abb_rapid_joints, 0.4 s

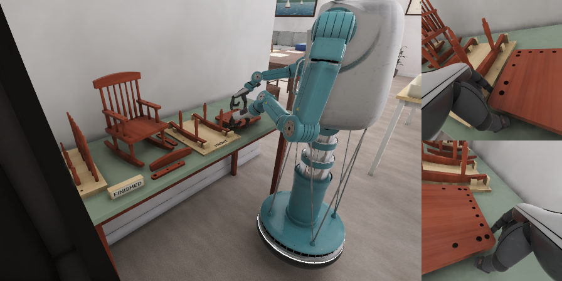R joints 28 39 -41 85 66 -43 0, 482 -187 753, -15 34 -93, 92 40 0, 36, tips 15 12 124, 15 81 125, 6 44 74. L joints 8 12 -50 106 -25 -72 90, 396 34 753, 17 -34 -93, -89 -45 0, 36, tips 15 -12 125, 15 -82 125, 6 -44 75. Torso joints 320. Base. Camera 49 1034 1260, 39 -78 -49, -89 -45 0
T_ROB_R: MoveAbsJ [27.8,38.8,-40.6,85.2,65.5,-42.8,0.1], vmax, fine, tool0;
T_ROB_R: g_MoveTo 35.6;
T_ROB_R: Set_thumb [15.0,11.9,124.3];
T_ROB_R: Set_index [15.4,81.4,125.1];
T_ROB_R: Set_middle [6.2,43.6,74.0];
T_ROB_L: MoveAbsJ [8.0,12.2,-50.3,106.1,-25.3,-71.7,89.6], vmax, fine, tool0;
T_ROB_L: g_MoveTo 36.1;
T_ROB_L: Set_thumb [14.9,-11.6,124.6];
T_ROB_L: Set_index [15.3,-81.7,125.5];
T_ROB_L: Set_middle [6.3,-43.6,74.7];
Set_torso [319.6];
Set_base [0.0,0.0,0.0];

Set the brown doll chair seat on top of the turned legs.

T_ROB_R: MoveAbsJ [27.3,38.3,-40.8,85.8,63.9,-42.5,1.4], vmax, fine, tool0;
T_ROB_R: Set_thumb [15.0,11.7,124.3];
T_ROB_R: Set_index [15.4,81.6,125.1];
T_ROB_R: Set_middle [6.2,43.5,73.8];
T_ROB_L: MoveAbsJ [8.5,11.0,-50.5,104.6,-25.7,-71.4,89.8], vmax, fine, tool0;
T_ROB_L: g_MoveTo 36.2;
T_ROB_L: Set_thumb [14.9,-11.9,124.6];
T_ROB_L: Set_index [15.3,-81.3,125.5];
T_ROB_L: Set_middle [6.1,-43.6,75.0];
Set_base [0.0,0.2,0.0];
